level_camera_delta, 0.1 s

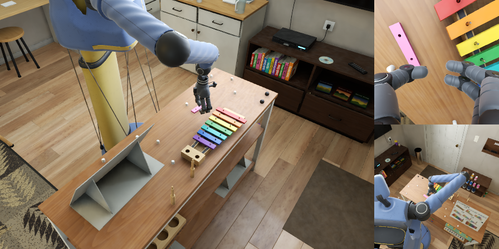R 87 1057 1220, 0 100 -1, 37 -1 -93, 32, tips 0 -28 159, 15 26 160, -15 26 160. Base. Camera 1131, 0 70 72, 100 -1 0

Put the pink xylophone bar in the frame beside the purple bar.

R499503535500482500500t500501500i500499500m500500500 B500500500
